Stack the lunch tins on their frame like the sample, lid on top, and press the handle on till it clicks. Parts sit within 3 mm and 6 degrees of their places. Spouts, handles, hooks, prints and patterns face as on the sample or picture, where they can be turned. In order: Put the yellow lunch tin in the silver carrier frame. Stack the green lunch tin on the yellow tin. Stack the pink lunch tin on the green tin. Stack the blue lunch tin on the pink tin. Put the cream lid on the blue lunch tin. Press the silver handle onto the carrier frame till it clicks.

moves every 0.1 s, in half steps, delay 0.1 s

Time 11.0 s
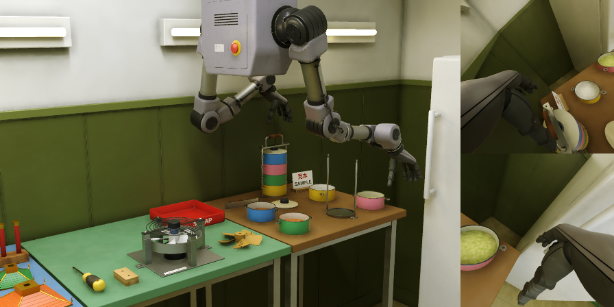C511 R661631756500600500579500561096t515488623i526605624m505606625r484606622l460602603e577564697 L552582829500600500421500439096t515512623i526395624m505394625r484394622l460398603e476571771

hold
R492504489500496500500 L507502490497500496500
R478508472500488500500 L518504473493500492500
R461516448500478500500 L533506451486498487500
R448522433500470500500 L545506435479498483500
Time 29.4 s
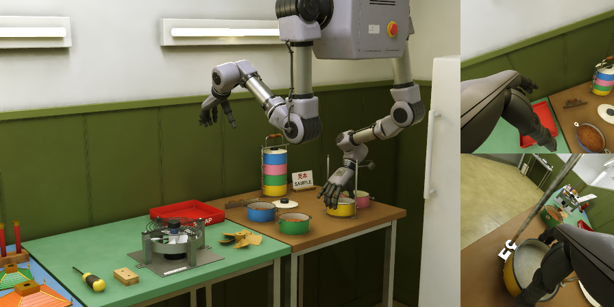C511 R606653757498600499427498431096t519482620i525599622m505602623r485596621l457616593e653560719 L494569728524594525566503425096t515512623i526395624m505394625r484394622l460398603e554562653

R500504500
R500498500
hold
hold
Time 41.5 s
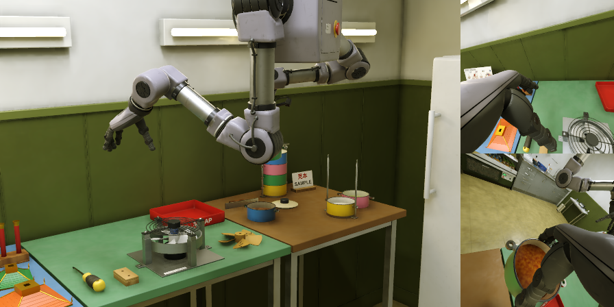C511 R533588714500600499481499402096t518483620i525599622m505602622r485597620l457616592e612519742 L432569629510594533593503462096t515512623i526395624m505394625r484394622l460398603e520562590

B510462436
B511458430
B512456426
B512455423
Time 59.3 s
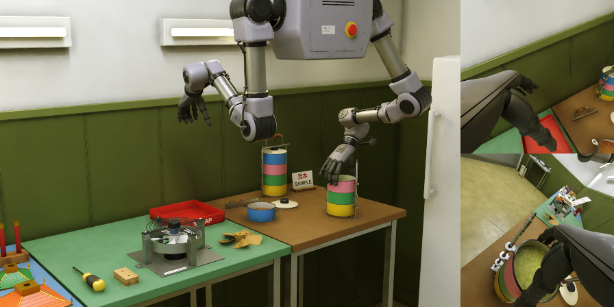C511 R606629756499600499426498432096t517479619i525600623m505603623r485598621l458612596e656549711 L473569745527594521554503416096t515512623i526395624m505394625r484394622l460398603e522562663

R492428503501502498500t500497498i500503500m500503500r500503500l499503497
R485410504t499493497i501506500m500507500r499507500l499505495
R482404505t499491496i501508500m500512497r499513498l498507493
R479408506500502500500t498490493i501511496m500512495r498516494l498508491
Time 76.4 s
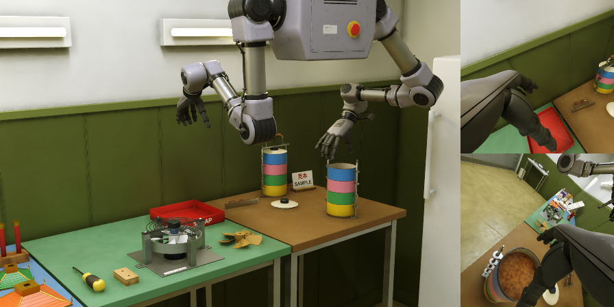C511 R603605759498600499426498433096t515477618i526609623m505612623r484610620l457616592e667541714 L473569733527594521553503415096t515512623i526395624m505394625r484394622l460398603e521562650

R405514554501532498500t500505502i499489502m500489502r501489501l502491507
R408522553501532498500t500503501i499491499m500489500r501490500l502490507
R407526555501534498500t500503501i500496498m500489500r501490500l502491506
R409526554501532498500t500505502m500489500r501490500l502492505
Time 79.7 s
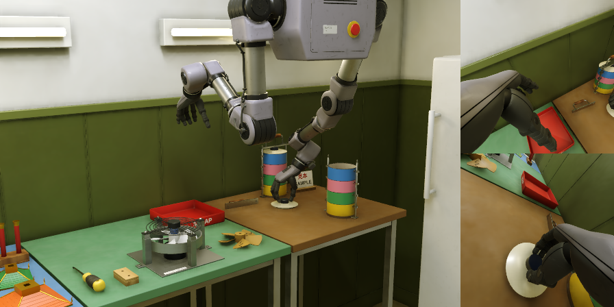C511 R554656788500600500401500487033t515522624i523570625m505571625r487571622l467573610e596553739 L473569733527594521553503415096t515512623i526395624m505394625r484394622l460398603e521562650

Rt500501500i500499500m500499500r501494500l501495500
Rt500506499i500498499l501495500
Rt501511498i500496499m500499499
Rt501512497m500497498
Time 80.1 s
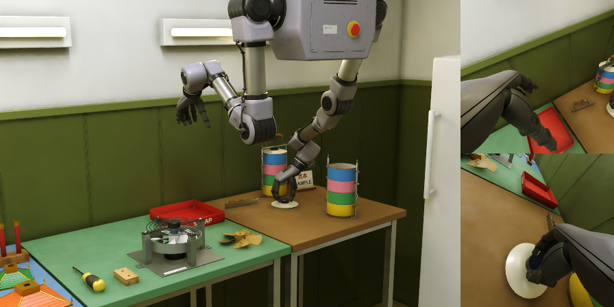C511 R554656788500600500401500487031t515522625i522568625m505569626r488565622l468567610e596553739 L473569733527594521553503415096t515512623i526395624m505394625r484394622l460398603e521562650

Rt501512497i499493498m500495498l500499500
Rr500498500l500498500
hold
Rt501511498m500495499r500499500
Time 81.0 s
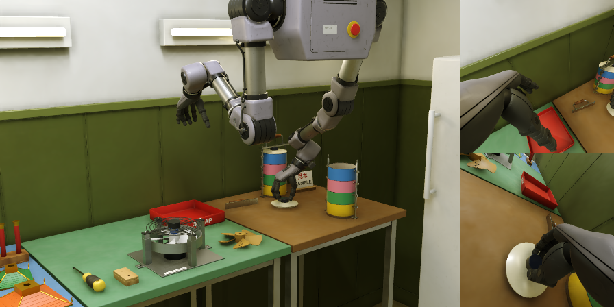C511 R554654788500600500401500487029t515524624i522568625m505569625r488562622l469563610e598554736 L473569733527594521553503415096t515512623i526395624m505394625r484394622l460398603e521562650

R500400500
R500392500
R500392500
R500390500
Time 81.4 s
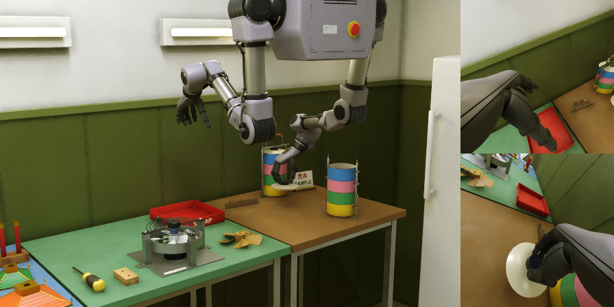C511 R554634788500600500401500487029t515524624i522568625m505569625r488562622l469563610e605559724 L473569733527594521553503415096t515512623i526395624m505394625r484394622l460398603e521562650

R503392499
R511392496
R524402487500496500500
R551422473498492499500
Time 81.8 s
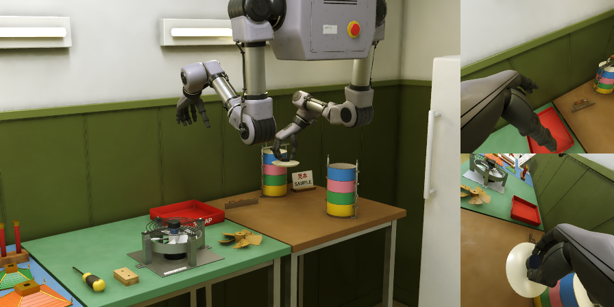C511 R555610787500600500401500487029t515524624i522568625m505569625r488562622l469563610e610560719 L473569733527594521553503415096t515512623i526395624m505394625r484394622l460398603e521562649

R576444459498488499500
R588464452497488501500
R591472451497488501500
R596474449498486499500
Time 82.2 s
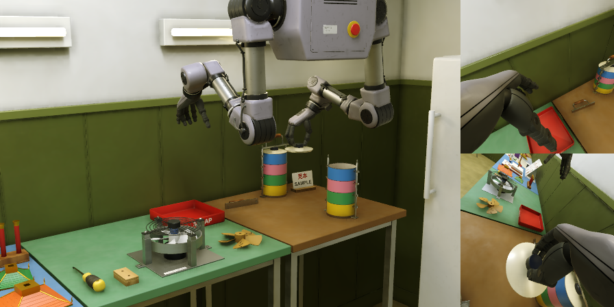C511 R570597779500600500402500480029t515524624i522568625m505569625r488562622l469563610e629559716 L473569733527594521553503415096t515512623i526395624m505394625r484394622l460398603e521562649

R592476449500486500500
R591476451499486502500
R586478455497488501500
R581492457497488501500
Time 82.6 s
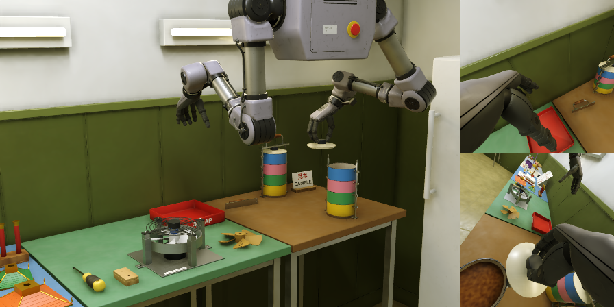C511 R590591767500600501405500469029t515524624i522568625m505569625r488562622l469563610e666541717 L473569733527594521553503415096t515512623i526395624m505394625r484394622l460398603e520562649

R577510455497488501500
R556528467t502512498i499494499
R525540490500498500500
R504532495
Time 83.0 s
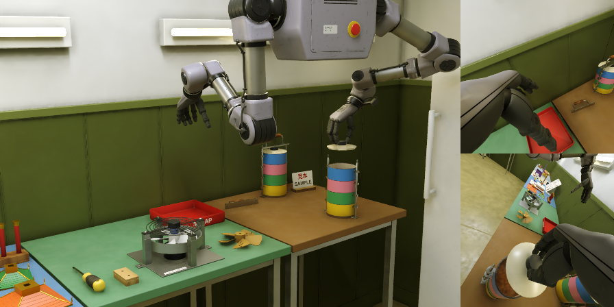C511 R606592759500600500407500462029t515524624i522568625m505569625r488562622l469563610e686512725 L473569733528594521553503415096t515512623i526395624m505394625r484394622l460398603e521561649

hold
hold
hold
R500518500
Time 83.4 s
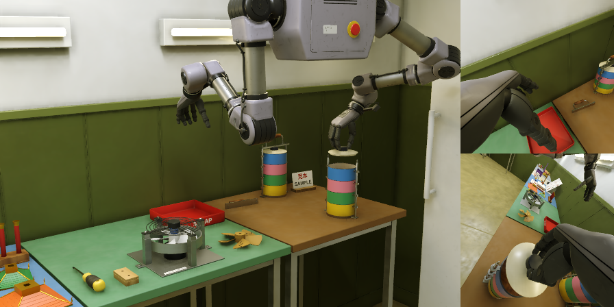C511 R607596758500600500407500462029t515525625i522568625m505569626r488562622l469563610e685518721 L473569733527594521553503415096t515512623i526395624m505394625r484394622l460398603e521561650

R501538503501500498500
R498550499
R498550499
R500540500
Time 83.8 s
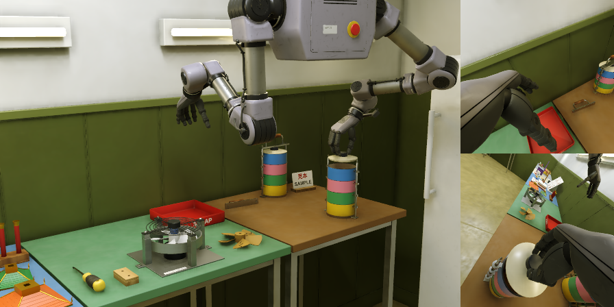C511 R607603758501600500407500462029t515525625i522568625m505569626r488562622l469563610e679528714 L473569733527594521553503415096t515512623i526395624m505394625r484394622l460398603e521562650

R500524500
R500510500
R500502500
hold
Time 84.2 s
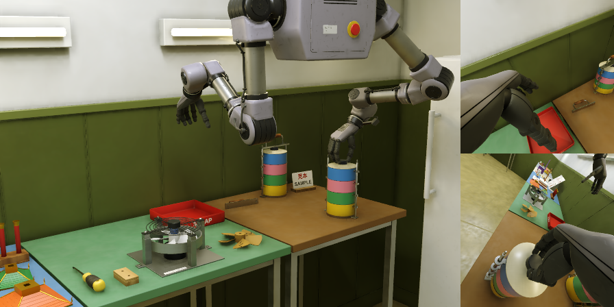C511 R607610758501600500407500462029t515525625i522568625m505569626r488562622l469563610e674535710 L473569733527594521553503415096t515512623i526395624m505394625r484394622l460398603e521561650

hold
Rt501508498i500495499m500496499
Rt500503500i500498500m500499500
R500498500t500499500i500501500m500501500
R500496500r500501500l500501500
R499480502500502500500i500501500m500501500r500502500l500502500
R497462505500506500500t500499500i500501500m500501500r500502500
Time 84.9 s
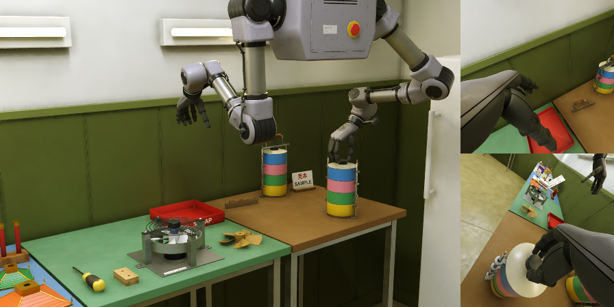C511 R607609758501600500407501462032t515523625i523570626m505571626r488563622l468564610e674534710 L473569733527594521553503415096t515512623i526395624m505394625r484394622l460398603e521562650

R495460515500516500500t500497500i500503500m500503500r500504500l499504500
R490470520500528500500t500494500i501506500m500506500r499510500l498510500
R488478525502534501500t500494500i501506500m500506500r499513500l498511500
R488486525501534503500l498509500
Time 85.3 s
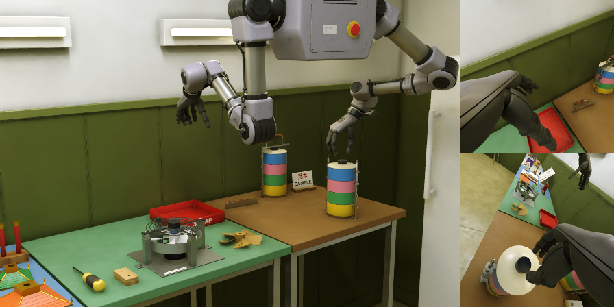C511 R605601762501600500403501477040t515519625i523574626m505575626r487571622l467572610e680527715 L473569733527594521553503415096t515512623i526395624m505394625r484394622l460398603e521562649

R488488525499532502500
R489490523500530500500
R491494518500524500500
R495496511500516500500
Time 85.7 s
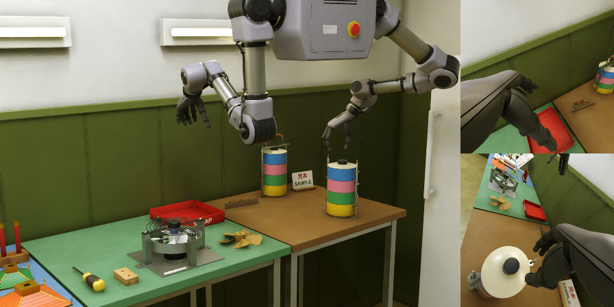C511 R603599767500600499400500500046t515516625i523577626m505578626r486578622l465578610e681525715 L473569733527594521553503415096t515512623i526395624m505394625r484394622l460398603e521562650

R497496507502508501500
hold
hold
hold
B502503504
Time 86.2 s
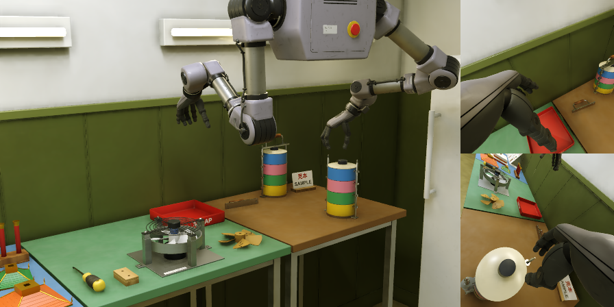C511 R602598768500600500400500506046t515516625i523577626m505578626r486578622l465578610e681526714 L473569733527594521553503415096t515512623i526395624m505394625r484394622l460398603e521562650

B507511517
B514521533
B521530548
B525537559
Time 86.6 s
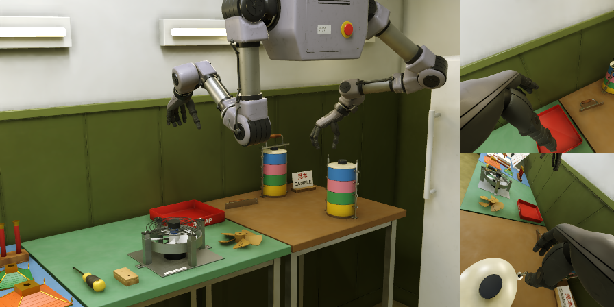C511 R588598771500600500400500499046t515516625i523577626m505578626r486578622l465578610e673526720 L461569727526594523559503419096t515512623i526395624m505394625r484394622l460398603e516561647

B526541565
B526541564
B524537557
B520530547
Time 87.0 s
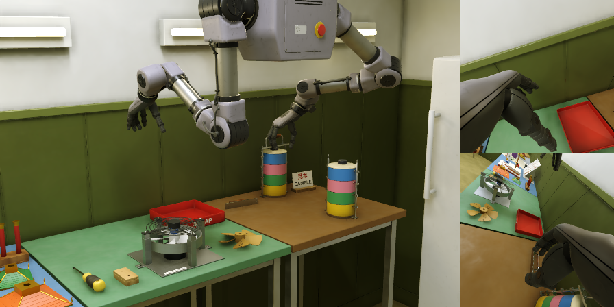C511 R546598772500600500402500480046t515516625i523577626m505578626r486578622l465578610e640526738 L430569705521594527573503432096t515512623i526395624m505394625r484394622l460398603e500562638

B513520533
B506509515
hold
R504500502
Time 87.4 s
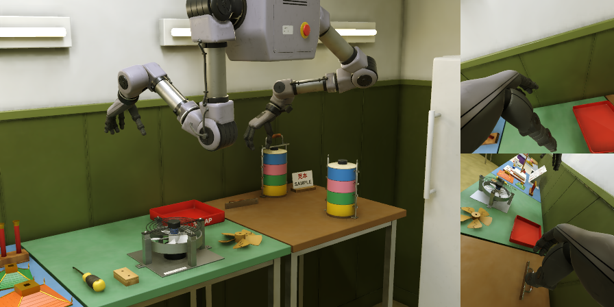C511 R528598771500600500404500472046t515516625i523577626m505578626r486578622l465578610e621526746 L418569694519594529579503438096t515512623i526395624m505394625r484394622l460398603e492562631

hold
hold
hold
R496510505500508500500
R490522511500516500500
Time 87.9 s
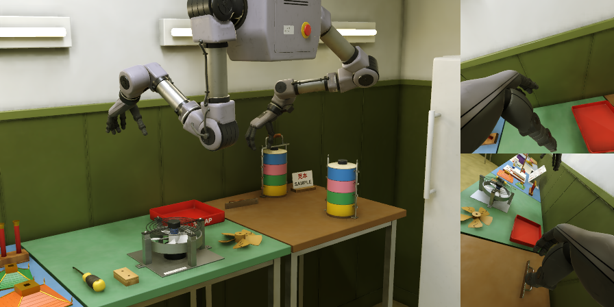C511 R529598771500600500404500472046t515516625i523577626m505578626r486578622l465578610e622526746 L419569694519594529578503438096t515512623i526395624m505394625r484394622l460398603e492562632

R484534514500526500500
R481540520500532500500
R479544521500534500500
R478546523502536501500
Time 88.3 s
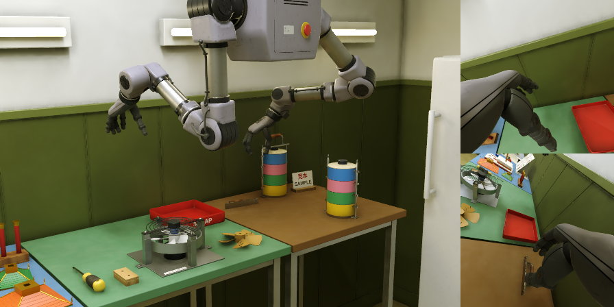C511 R526605774500600500401500490046t515516625i523577626m505578626r486578622l465578610e616537736 L419569694519594529578503438096t515512623i526395624m505394625r484394622l460398603e492562632

R479546521503536499500
R479546521501534498500
R479544521500536500500
R479546521502536501500
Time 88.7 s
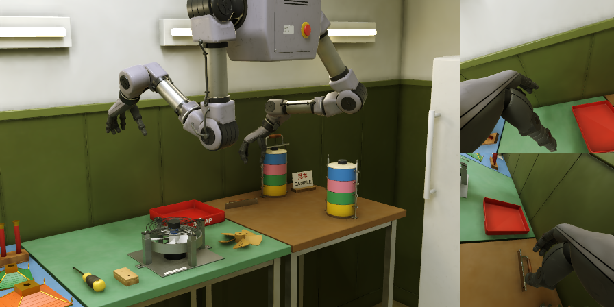C511 R522615779500600500401500516046t515516625i523577626m505578626r486578622l465578610e605548725 L419569694519594529578503438096t515512623i526395624m505394625r484394622l460398603e492562632

R481546522503534499500
R478546523503536499500
R478546523502538501500
R481546522500536500500
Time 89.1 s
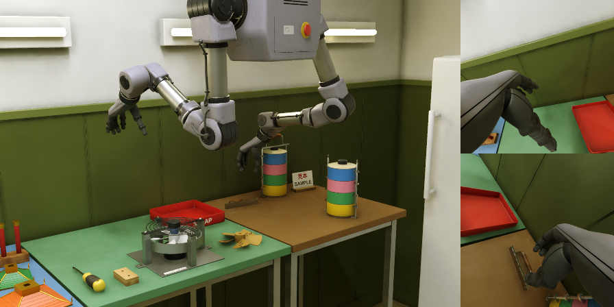C511 R517625784500600500410500543046t515516625i523577626m505578626r486578622l465578610e592555718 L419569694519594529578503438096t515512623i526395624m505394625r484394622l460398603e492562632

R481544522501534498500
R478544523503536499500
R478546523503536499500
R480546523503536499500
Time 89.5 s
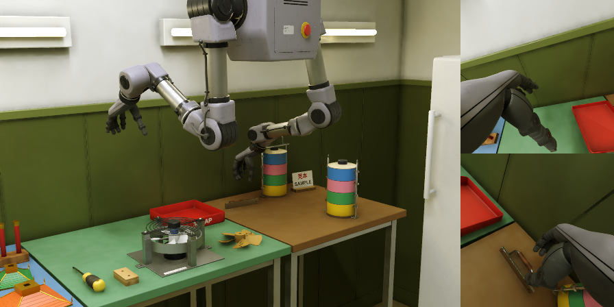C511 R512635788500600499424500565046t515516625i523577626m505578626r486578622l465578610e579559715 L419569694519594529578503438096t515512623i526395624m505394625r484394622l460398603e492561632

R481542522502534501500
R481542520500532500500
R485532517500526500500
R490520511502518501500
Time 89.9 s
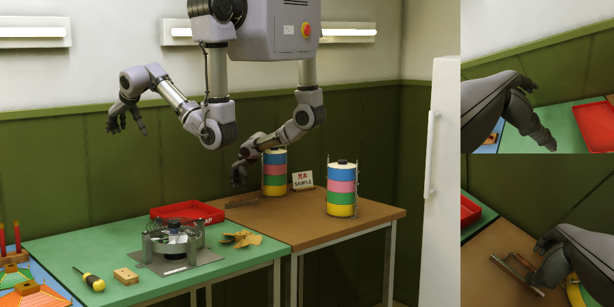C511 R508645793500600499444501583046t515516625i523577626m505578626r486578622l465578610e567561717 L419569694519594529578503438096t515512623i526395624m505394625r484394622l460398603e492562632

R496512505
hold
hold
hold
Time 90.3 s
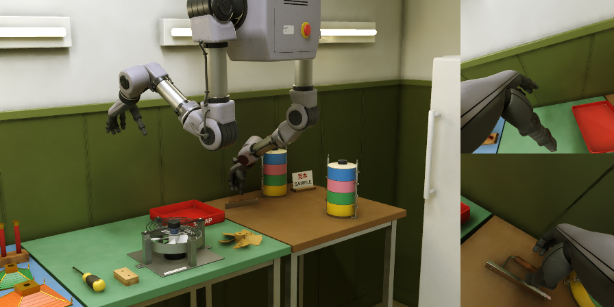C511 R506648795500600500451500587046t515516625i523577626m505578626r486578622l465578610e563562718 L419569694519594529578503438096t515512623i526395624m505394625r484394622l460398603e492562632

hold
hold
R504498502
hold
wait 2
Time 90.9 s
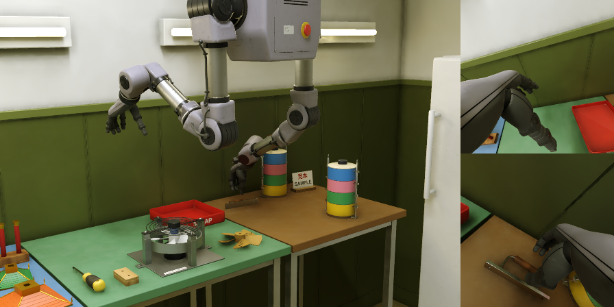C511 R507648795500600500451500587046t515516625i523577626m505578626r486578622l465578610e563562718 L419569694519594529578503438096t515512623i526395624m505394625r484394622l460398603e492562632

R498518499
R498532499
R498532499
R500526500
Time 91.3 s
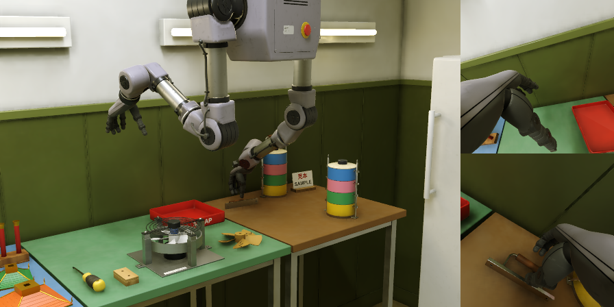C511 R506652795500600500451500587046t515516625i523577626m505578626r486578622l465578610e561561719 L419569694519594529578503438096t515512623i526395624m505394625r484394622l460398603e492562632

R500516500
R502512496
R507512490t500504500
R511510483t501505500
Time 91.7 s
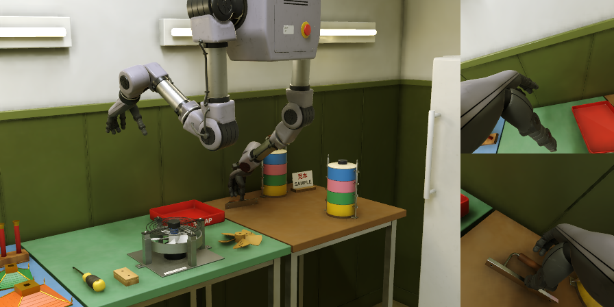C511 R506655795500600499451500587050t514512625i523577626m505578626r486578622l465578610e559561721 L419569695519594529578503438096t515512623i526395624m505394625r484394622l460398603e492561632

R514510480t502506500
R516512477t502504500
R516516477
R515518478t502501500
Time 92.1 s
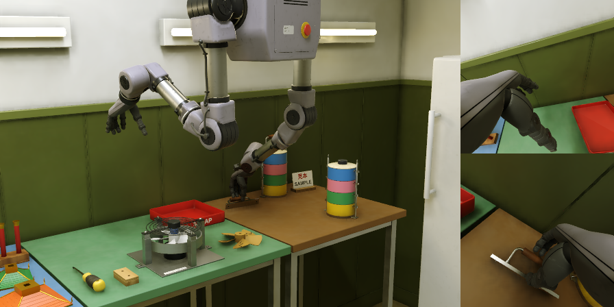C511 R508655791500600499451501587046t514516624i523577626m505578626r486578622l465578610e561561719 L419569695519594529578503438096t515512623i526395624m505394625r484394622l460398603e492561632

R509512486
R508506488t501500500
R509500486t499499500
R507490486
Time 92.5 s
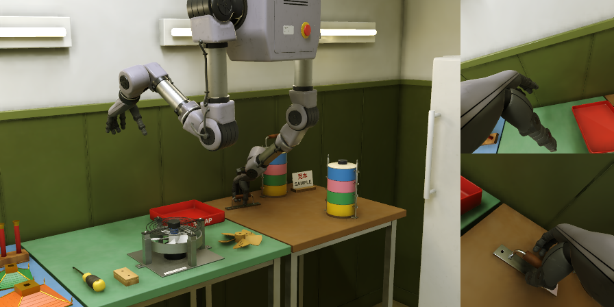C511 R510658788500600500451500587044t516518624i523577626m505578626r486578622l465578610e562562717 L419569694519594529578503438096t515512623i526395624m505394625r484394622l460398603e492562632

R503478484t499499500
R502472481
R502476483
R502482487t500499500
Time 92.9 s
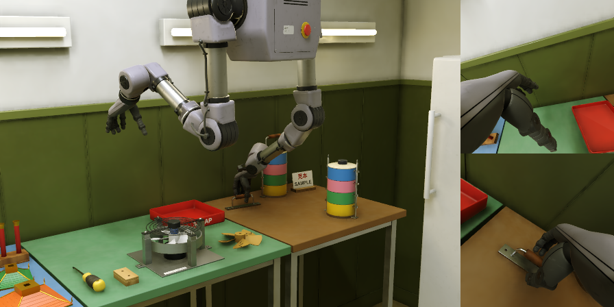C511 R511653784500600500451500587045t515517624i523577626m505578626r486578622l465578610e566561712 L419569694519594529578503438096t515512623i526395624m505394625r484394622l460398603e492562632

hold
R501498498
hold
hold
R496498503500502500500t500501500i500498499m500497499r500498500
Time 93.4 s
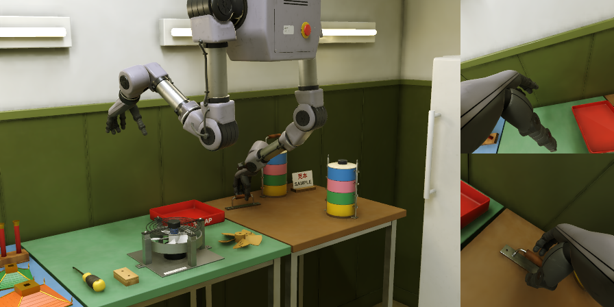C511 R511651783500600500451500587046t515516624i523577626m505578626r486578622l465578610e568561709 L419569694519594529578503438096t515512623i526395624m505394625r484394622l460398603e492562632

R495498506500504500500t500505500i499494499m500494499r500495500l501497500
R495500506500506500500i500495500
R496502505t500504500m500495500r500495500l501497500
R496502503500502500500t500504500i500497500m500496500r500495500l501497500
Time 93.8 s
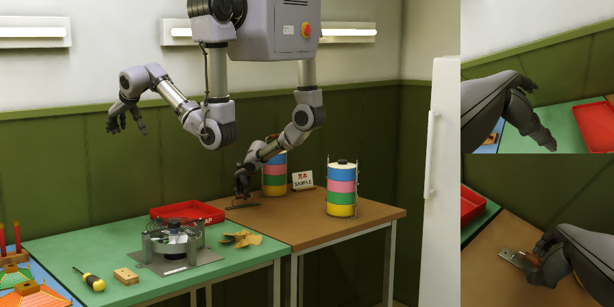C511 R510651784500600500454500589036t515520624i523572625m505572625r487573622l466575610e567561710 L419569694519594529578503438096t515512623i526395624m505394625r484394622l460398603e492562632

Ri500496500m500496500r500495500l501497500
Rt500503500i500496500m500496500r500495500l501497500
Rt500504500i500496500m500496500r500495500l501496500
Ri500496500m500496500r500495500l501496500
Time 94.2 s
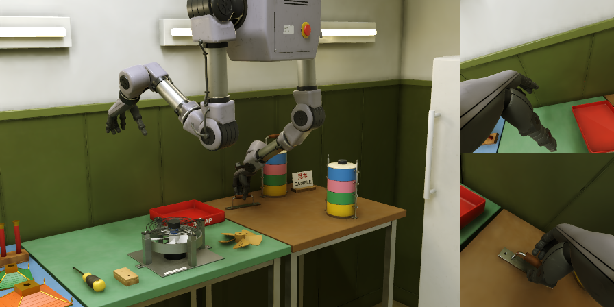C511 R510651784500600500454500589028t515524624i522568625m505567625r487567622l467572610e566561710 L419569694519594529578503438096t515512623i526395624m505394625r484394622l460398603e492562632

Rt500504500i500496500m500496500r500495500l501495500
Rt500504500i500496500m500496500r500495500l501494500
Rt500504500i500496500m500496500r500495500l501494500
Rt500504500i500496500m500496500r500495500l501494500
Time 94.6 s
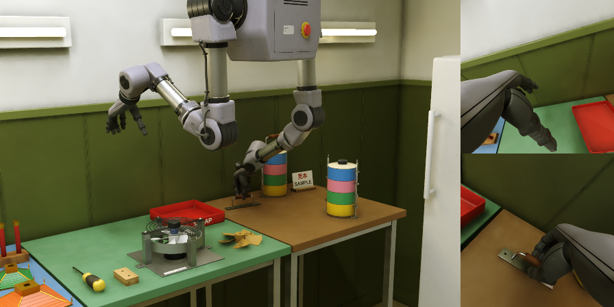C511 R510651784500600500454500589018t515529624i522563625m505562625r488561622l468565610e566561710 L419569694519594529578503438096t515512623i526395624m505394625r484394622l460398603e492562632

Rt500504500i500495500m500496500r500497500l501494500
Rt500499500i500495500m500495500r500500499l501493500
Rt500499500i500495500m500500501l501493499
Rt501514496i500495498m500498499r500498499l501497499
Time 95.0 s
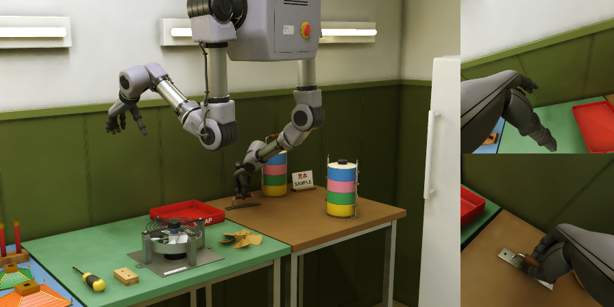C511 R510651784500600500454500589014t515529625i521558626m505558626r488558621l470557610e566561710 L419569694519594529578503438096t515512623i526395624m505394625r484394622l460398603e492562632

Rt503528490i499490495m500495497
Rt504536484i499484492m500491495r500497499
Rt504533485r500496498
Ri498481492m500489495r500495498l500499500
